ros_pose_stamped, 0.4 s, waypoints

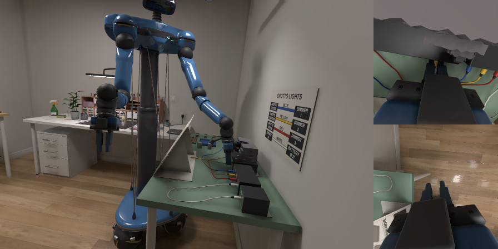R 590 -377 179, 31 -10 -94, -37 -93 -3, 22. L 615 261 43, 10 15 -98, 80 -60 -1, 11. Base. Camera 1276 -408 422, -85 48 -20, 48 87 8
right_pose: {position: {x: 0.5900, y: -0.3774, z: 0.1790}, orientation: {x: 0.968, y: -0.188, z: 0.165, w: 0.017}}
right_gripper: {position: 0.0217}
left_pose: {position: {x: 0.6146, y: 0.2606, z: 0.0429}, orientation: {x: -0.890, y: -0.447, z: -0.079, w: 0.043}}
left_gripper: {position: 0.0105}
base: {forward: 0.0000, left: 0.0000, turn_left: 0.000}

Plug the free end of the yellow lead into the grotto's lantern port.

right_pose: {position: {x: 0.5919, y: -0.3751, z: 0.1788}, orientation: {x: 0.968, y: -0.188, z: 0.164, w: 0.019}}
left_pose: {position: {x: 0.6135, y: 0.2591, z: 0.0424}, orientation: {x: -0.888, y: -0.448, z: -0.091, w: 0.046}}
left_gripper: {position: 0.0000}
base: {forward: 0.0004, left: 0.0005, turn_left: 0.002}
